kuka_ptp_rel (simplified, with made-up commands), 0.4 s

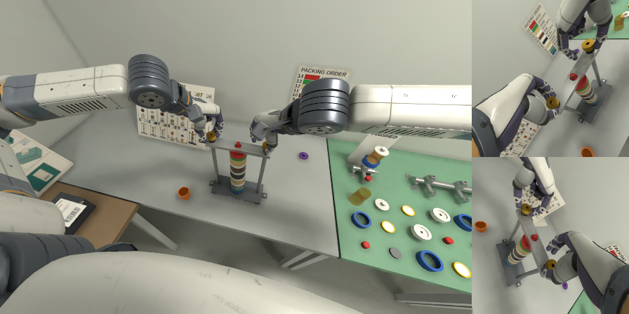R joints 105 29 -97 122 67 -60 62, 457 31 304, 4 3 -100, 76 65 5, 38, tips 15 24 123, 24 77 125, 7 77 126, -10 40 66, -21 39 60. L joints 102 67 -93 132 75 -64 42, 458 188 304, 0 0 -100, -88 48 0, 23, tips 15 -28 124, 24 -66 125, 6 -66 125, -10 -40 65, -21 -39 59. Torso joints 729. Base. Head 15 51. Camera 123 21 654, 61 16 -78, 26 -97 0

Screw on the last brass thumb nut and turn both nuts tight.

R: PTP_REL {A1 -0.84, A2 -0.86, A3 0.17, A4 -3.69, A5 0.87, A6 0.88, A7 -3.06}
R: GRIP(43.0)
R: SET_thumb({thumb_x 2.0, thumb_y -7.0, thumb_z 1.8})
L: PTP_REL {A1 -0.15, A2 0.61, A3 -0.04, A4 0.04, A5 0.07, A6 0.32, A7 -0.53}
L: GRIP(7.3)
L: SET_thumb({thumb_x 1.0, thumb_y -7.2, thumb_z -3.2})
L: SET_index({index_x -0.4, index_y 3.9, index_z -0.4})
L: SET_middle({middle_x -1.0, middle_y 3.2, middle_z -1.1})
L: SET_ring({ring_x 0.1, ring_y 0.0, ring_z -2.2})
L: SET_little({little_x 0.1, little_y -0.2, little_z -1.5})
